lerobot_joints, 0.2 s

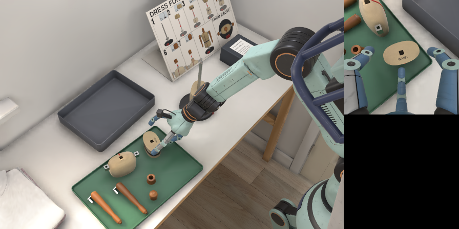R joints -13 29 111 86 19 1, 515 220 55, 37 45 -81, 41 -86 -29, 88, tips 0 -72 147, 60 35 147, -13 7 147. Torso joints 204. Base. Camera -63 792 1218, 42 -46 -78, -72 -69 1
{"j1.pos": -13.2, "j2.pos": 28.5, "j3.pos": 110.8, "j4.pos": 86.5, "j5.pos": 18.9, "j6.pos": 0.6, "grip.pos": 62, "thumb_x.pos": 0.0, "thumb_y.pos": -72.4, "thumb_z.pos": 146.9, "index_x.pos": 59.6, "index_y.pos": 34.6, "index_z.pos": 146.7, "middle_x.pos": -13.0, "middle_y.pos": 7.5, "middle_z.pos": 147.0, "t1.pos": 203.8, "forward.pos": 0.0, "left.pos": 0.0, "turn_left.pos": 0.0}

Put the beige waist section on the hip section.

{"j1.pos": -13.4, "j2.pos": 30.5, "j3.pos": 111.0, "j4.pos": 93.5, "j5.pos": 18.6, "j6.pos": -6.2, "grip.pos": 62, "thumb_x.pos": 0.0, "thumb_y.pos": -72.6, "thumb_z.pos": 146.9, "index_x.pos": 59.8, "index_y.pos": 34.8, "index_z.pos": 146.6, "middle_x.pos": -13.0, "middle_y.pos": 7.4, "middle_z.pos": 147.0, "t1.pos": 203.8, "forward.pos": 0.0, "left.pos": 0.0, "turn_left.pos": 0.0}
